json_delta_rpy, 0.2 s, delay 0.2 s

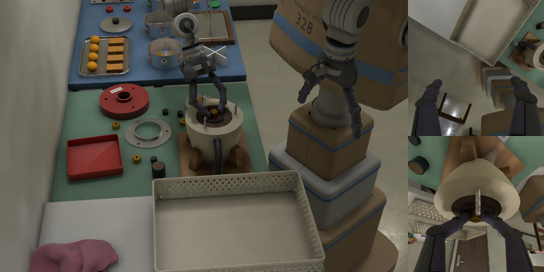R 332 -148 168, 4 56 -82, -100 7 0, 25, tips 0 -21 146, 0 21 146. L 332 222 381, 0 0 -100, 0 -100 0, 126, tips 0 75 146, 0 -74 147. Base. Camera 1102 774 1103, -47 -59 -65, -78 63 0

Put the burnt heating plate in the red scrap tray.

{"right": {"position": {"x": 0.0, "y": 0.1, "z": 0.5}, "grip": 0.03, "thumb": {"thumb_x": 0.0, "thumb_y": 3.7, "thumb_z": -1.4}, "index": {"index_x": 0.0, "index_y": -6.4, "index_z": -2.7}}}
